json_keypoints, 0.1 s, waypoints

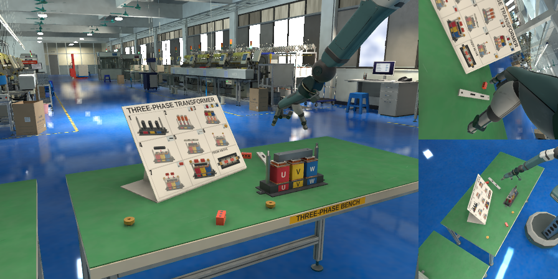R 551 419 184, 29 -12 -95, 47 88 3, 71, tips 15 -12 123, 15 105 124, 6 44 74. Base. Camera -666 695 416, 97 1 -23, 1 -100 -1
{"arm": {"points": [516.8, 432.8, 298.0, 530.0, 378.5, 182.4, 572.8, 459.2, 185.5], "thumb": [15.0, -12.0, 122.8], "index": [15.5, 105.4, 123.9], "middle": [5.9, 43.6, 74.1]}, "base": [0.0, 0.0, 0.000]}

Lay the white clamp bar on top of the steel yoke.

{"arm": {"points": [516.7, 432.3, 298.7, 529.7, 379.0, 182.6, 572.9, 459.2, 186.4], "thumb": [15.0, -11.8, 122.8], "index": [15.4, 105.3, 124.0], "middle": [5.9, 43.6, 74.0]}, "base": [84.6, -1.8, -0.047]}
